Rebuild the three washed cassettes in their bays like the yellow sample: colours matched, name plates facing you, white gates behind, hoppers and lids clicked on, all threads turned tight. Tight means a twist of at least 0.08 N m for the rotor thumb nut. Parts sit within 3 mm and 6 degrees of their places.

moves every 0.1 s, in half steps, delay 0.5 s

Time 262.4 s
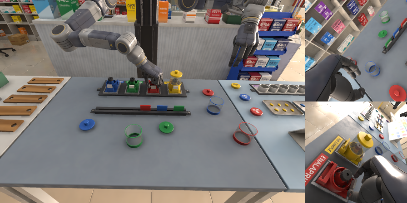C540 R503596398500600500600500497023t515520624i515574626m506543573r490541564l478540558e402548418 L584561390500600500535500594029t515475625i523431626m506431625r490460566l479461560e617520488

R472506408e526494484
R478516428e524500488
R486526460e518506494
R492524484
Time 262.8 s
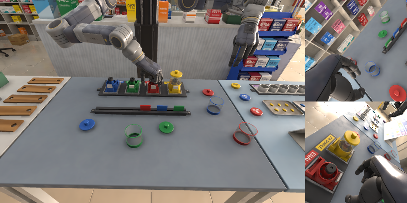C540 R499590384500600500600500498035t515512624i515581626m506543574r490541565l479540559e404543414 L584561390500600500535500594029t515475625i523431626m506431625r490460566l479461560e617520487

R496510496
hold
hold
R500510502
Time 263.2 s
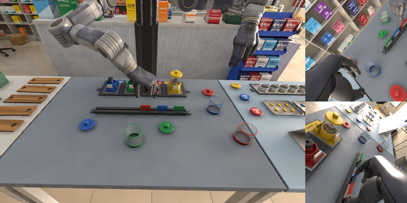C540 R494592366500600501600500499035t515512624i515581626m506543574r490540566l478539560e409543412 L584561390499600500535500594029t515475625i523431626m506431625r490460566l479461560e617520488

R500520502498498498500
R500524502
R498522500t500501500
R498518502
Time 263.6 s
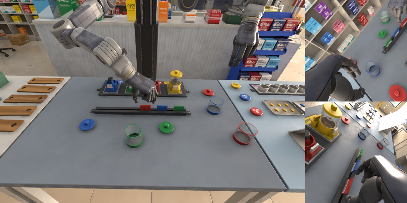C540 R494595365500600500600500499035t515512624i515581626m506543574r490540566l478539560e409544412 L584561390500600500535500594029t515475625i523431626m506431625r490460566l479461560e617520488

R498512502
hold
R498500502
Rt500504500i500496500
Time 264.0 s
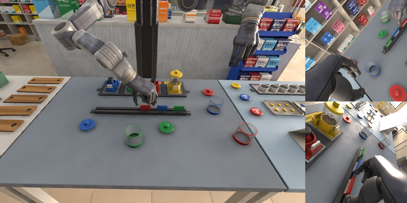C540 R494599364500600500600500500035t515512624i515581626m506543574r490540566l478539560e410546413 L584561390500600500535500594029t515475625i523431626m506431625r490460566l479461560e617520488

Rt500505500i500495500
Ri500495500
Rt500504500i500495500
Rt500504500i500496500
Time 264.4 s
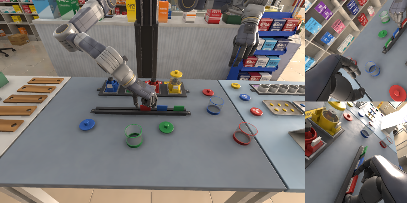C540 R494601364500600500600500500034t515513624i515581626m506543574r490540566l478539560e410547413 L584561390500600500535500594029t515475625i523431626m506431625r490460566l479461560e617520488

hold
Ri500496499
Rt500507499i501492499m500500498r500500498l501501498
Rt500511498i501488498m500500497r500500497
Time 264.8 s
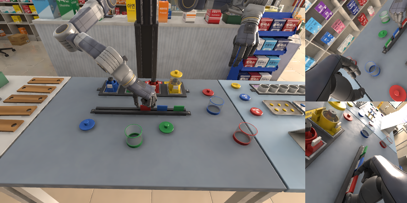C540 R494601364500600500600500500026t516518625i515575626m506543574r490540566l478539560e410547413 L584561390500600500535500594029t515475625i523431626m506431625r490460566l479461560e617520488

Rm500500497l501501497
Rt500512498i501487498m500500497r500500497
Rm500500497r500500497l500500498
Rt501512498m500500497l500500498
R498494504i501488497m500500497r500500497l500500498
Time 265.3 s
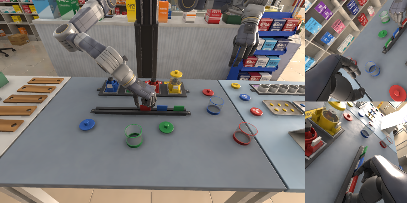C540 R494601364500600500600500500025t515519624i515573626m506543572r490540564l479540558e410547413 L584561390500600500535500594029t515475625i523431626m506431625r490460566l479461560e617520488

R500476506t501511499i501489498m500500497l500501498
R500456514t501510498i501490498m500500497r500501497l500501498
R506446544502500500500t501511498m500500497l500501498e476476500
R510444574t501510498m500501498r500501498l500501498e466476506
R512448590500502502500t501511498m500501498r500501498l500501498
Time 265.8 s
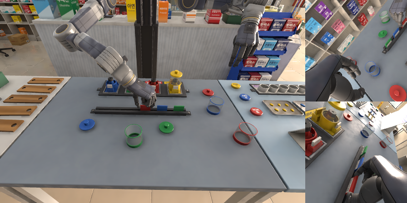C540 R494601365500600500600500500024t515519624i515573626m507544568r490540561l479540555e410547413 L584561390500600500535500594029t515475625i523431626m506431625r490460566l479461560e617520488

R514456596t501512498i502488498m500501499
R516462600r500501499e478490508
R516468600t500513498r500502499e482488506
R516478602e488494504
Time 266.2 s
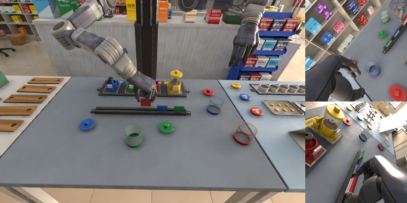C540 R495592371500600500600500500025t515519624i515573625m507544564r490541558l478541552e405543414 L584561390499600500535500594029t515475625i523431626m506431625r490460566l479461560e617520488

R516492602e494504504
R514520590e500516506
R510546572e502528512
R506552542502500498500e500530514
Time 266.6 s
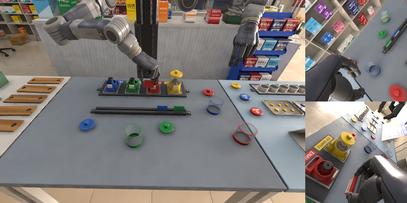C540 R499582392500600500600500499025t515519624i515573626m507545563r490542556l478542551e400540416 L584561390499600500535500594029t515475625i523431626m506431625r490460566l479461560e617520488

R502544516
R498526504
hold
hold
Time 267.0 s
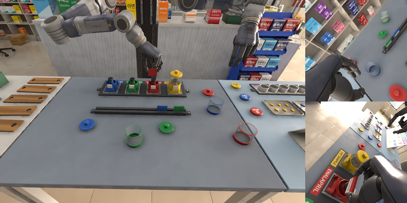C540 R502584413499600500600501499025t515519624i515573626m507545563r490543556l478542551e399543417 L584561390499600500535500594029t515475625i523431626m506431625r490460566l479461560e617520487

hold
R500498500500502500500t502512498
R502500498
hold
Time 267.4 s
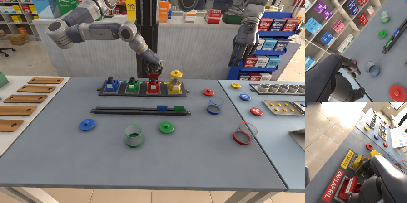C540 R503592416500600501600500499025t515519624i515573626m507545563r490543556l478542551e399547419 L584561390499600500535500594029t515475625i523431626m506431625r490460566l479461560e617520487

R500502500
R498506502
R498508502
R498508502
R498508502
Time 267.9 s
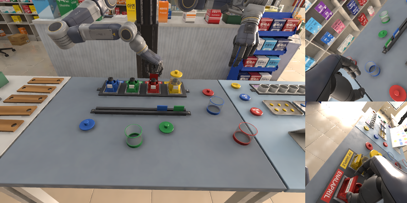C540 R503592416500600501600500498025t516519624i515573626m507545563r490543556l478542551e400547419 L584561390500600500535500594029t515475625i523431626m506431625r490460566l479461560e617520487

hold
hold
hold
R498504502
